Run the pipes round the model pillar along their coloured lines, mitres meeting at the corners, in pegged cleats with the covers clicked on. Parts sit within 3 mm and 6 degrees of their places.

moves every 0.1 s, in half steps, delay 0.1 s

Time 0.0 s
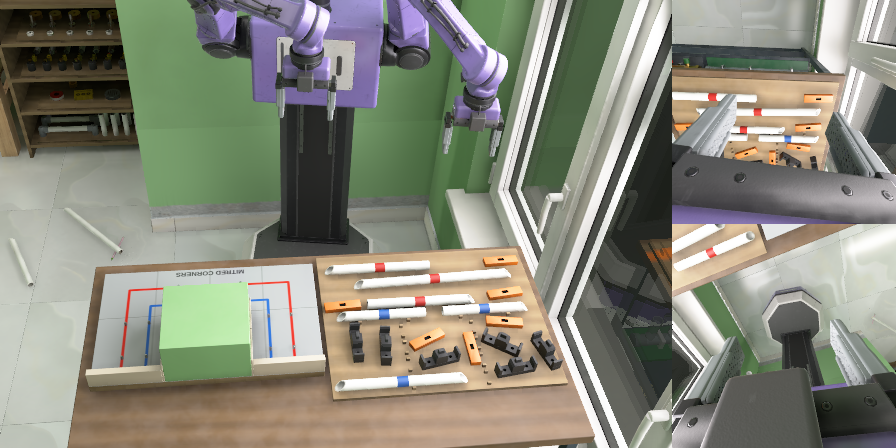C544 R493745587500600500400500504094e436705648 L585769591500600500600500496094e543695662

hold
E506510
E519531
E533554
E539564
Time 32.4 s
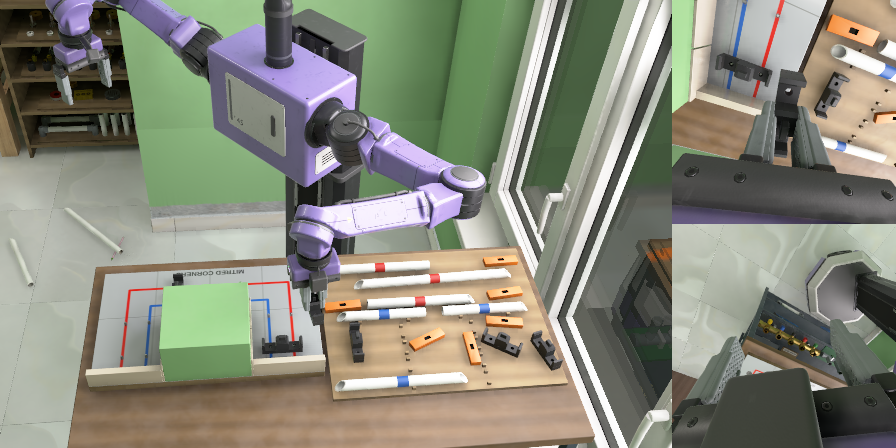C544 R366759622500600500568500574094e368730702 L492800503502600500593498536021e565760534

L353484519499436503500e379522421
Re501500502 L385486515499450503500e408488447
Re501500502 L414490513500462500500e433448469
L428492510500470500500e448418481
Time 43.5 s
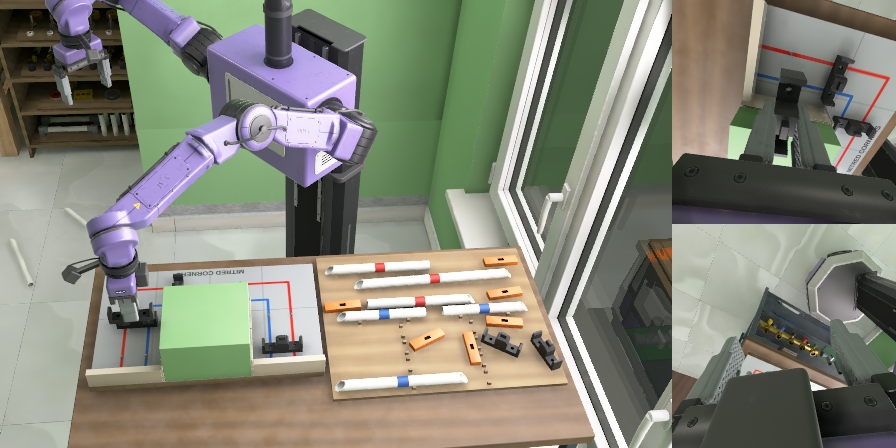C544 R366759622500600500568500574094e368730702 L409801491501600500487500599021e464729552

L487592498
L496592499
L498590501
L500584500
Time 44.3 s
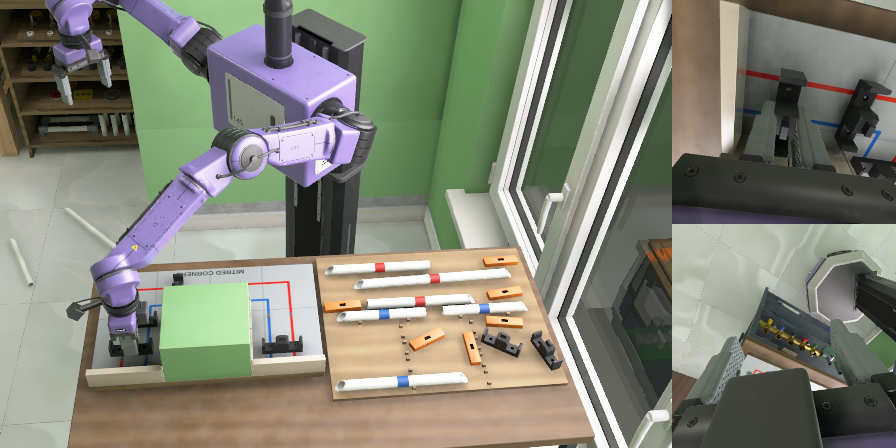C544 R366759622500600500568500574094e368730702 L407825491500600500489500599021e461741549

hold
hold
L501508502499502498500
L501516504
L501520504
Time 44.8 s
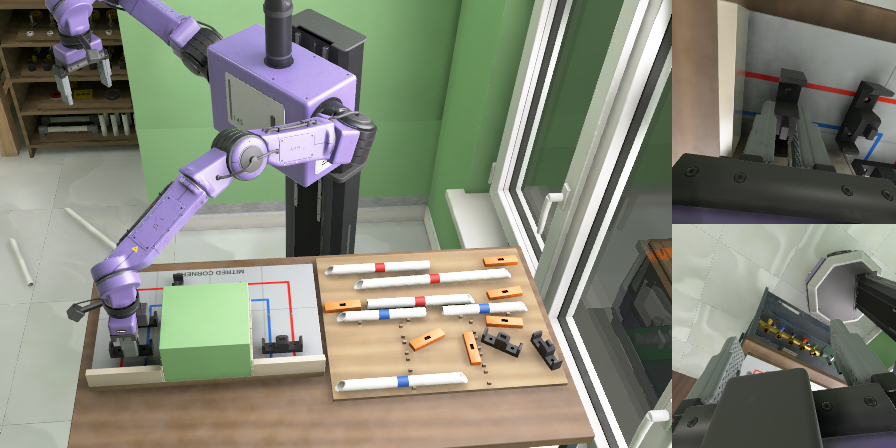C544 R366759622500600500568500574094e368730702 L407826491500600500489500599021e461742549

L501520502
L503522501
L502522499
L502518499
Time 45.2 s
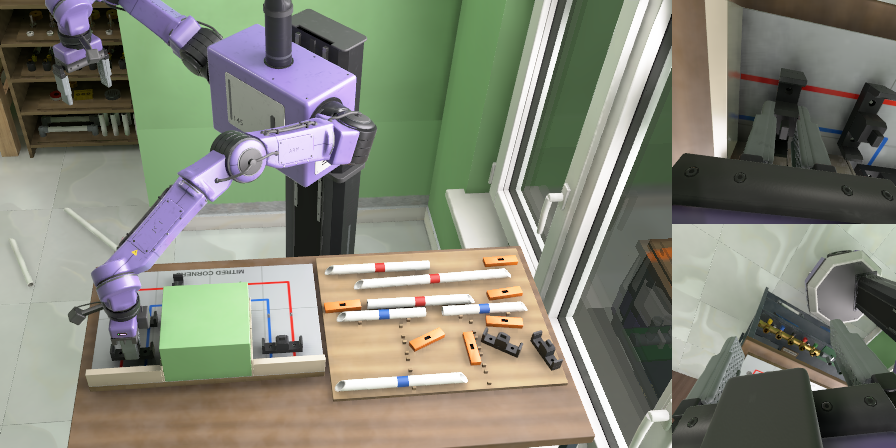C544 R366759622500600500568500574094e368730702 L407830491500600500490500599021e460744549

L500510500
hold
hold
hold
L500504500500500500512
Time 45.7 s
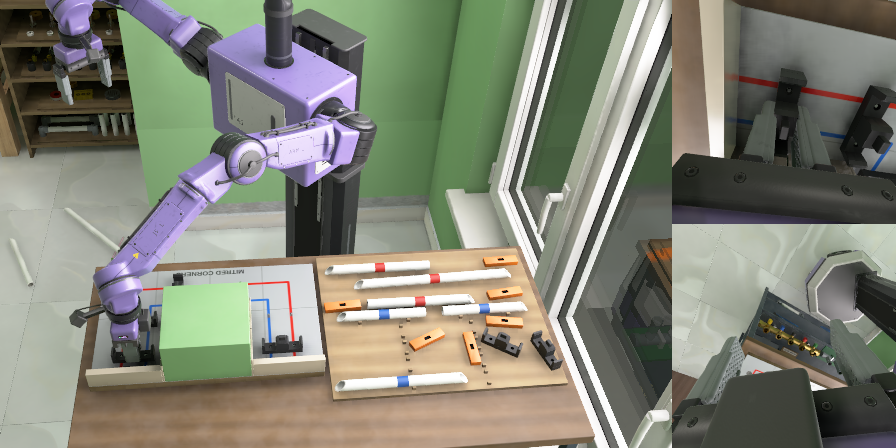C544 R366759622500600500568500574094e368730702 L407831491500600500490500599021e460744548

hold
L500502500
hold
L501486502
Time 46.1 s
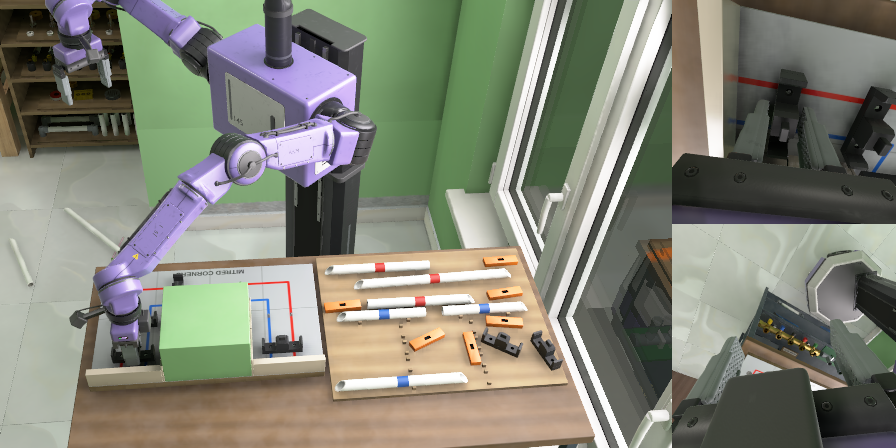C544 R366759622500600500568500574094e368730702 L407832491500600500490500599033e460745549

L500462500
L500426500
L500388500
L501362502
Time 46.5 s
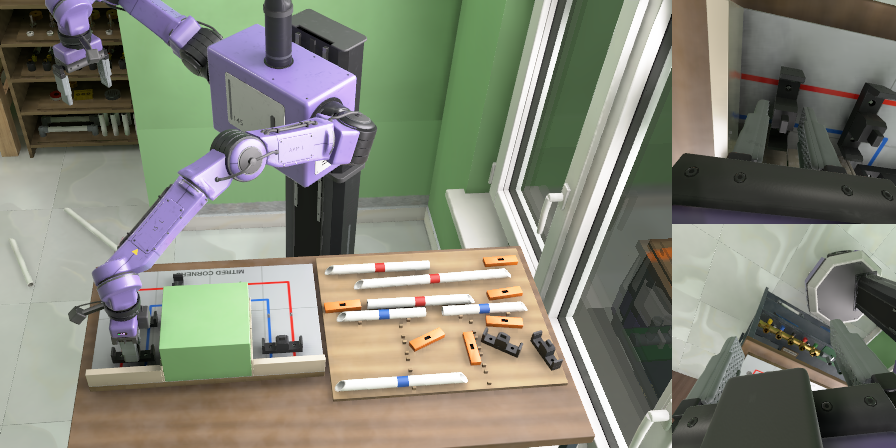C544 R366759622500600500568500574094e368730702 L407825491500600500490500599033e461739550

L501350502
L501362502
L502390499
L502426499
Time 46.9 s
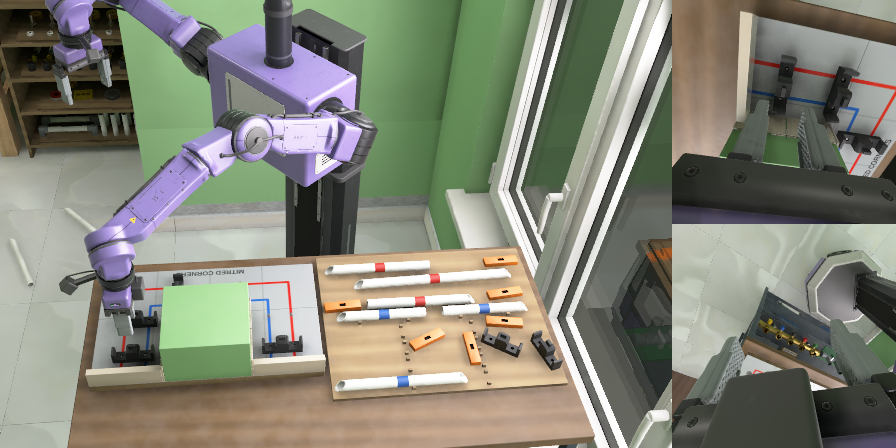C544 R366759622500600500568500574094e368730702 L407802492500600499490501599033e464730552

L500460500
hold
hold
hold
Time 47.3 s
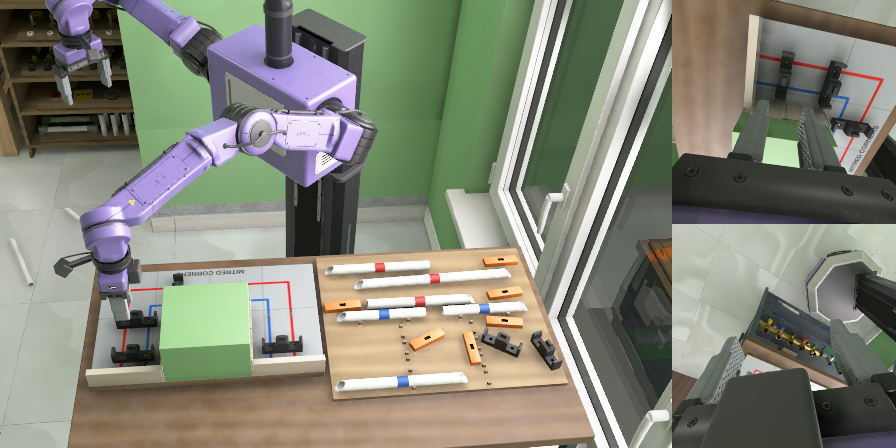C544 R366759622500600500568500574094e368730702 L407795491500600500490500599033e465728552

hold
B500500503
B500500511
B500500523
L503500497 B500500536
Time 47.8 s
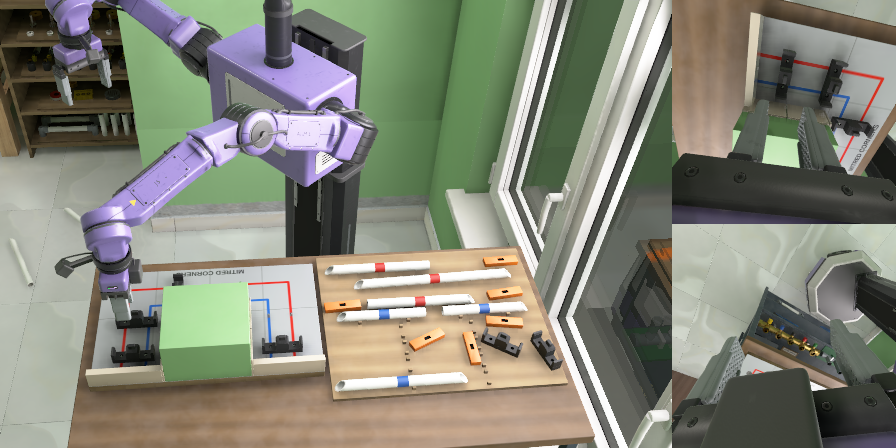C544 R366759620500600500566500575094e366730698 L410795490500600500488500599033e468728551

R503498495 B500500548
L505500497 B500500557
B500500565
R502500498 L504500499 B500500572
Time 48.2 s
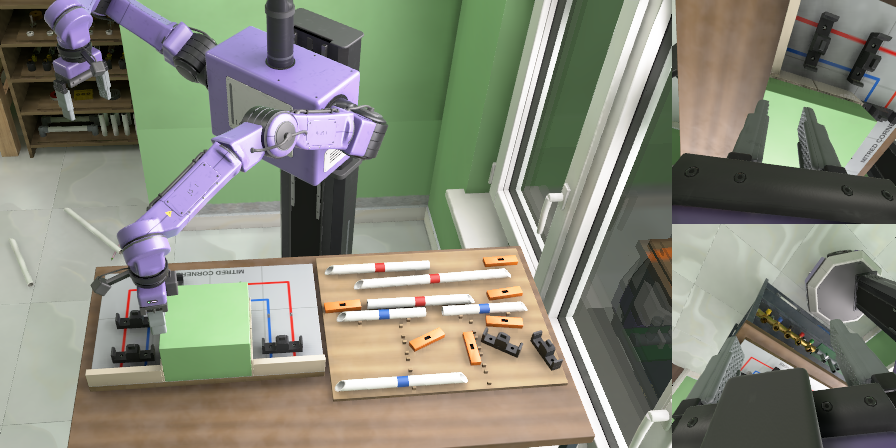C544 R371759603500600500555500584094e359730679 L433795481500600500474500596033e483728549

B500500577
B500500580
B500500581
B500500580
